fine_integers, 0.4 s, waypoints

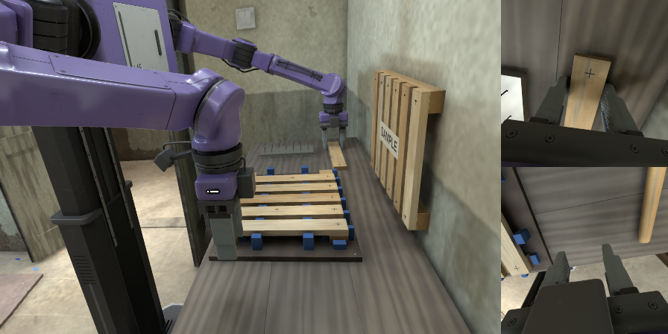R 352 -307 913, 0 0 -100, 2 -100 0, 47. L 565 428 814, 0 0 -100, 100 1 0, 47. Base. Camera 476 -708 1193, -18 91 -36, 98 16 -10
35234,-30689,91272,-31376,-325,13,4725,56507,42786,81434,22059,22366,18,4726,0,0,0

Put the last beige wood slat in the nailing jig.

35249,-30695,91258,-31410,-557,38,4725,56524,42789,81428,22062,22365,26,6,-4,0,4
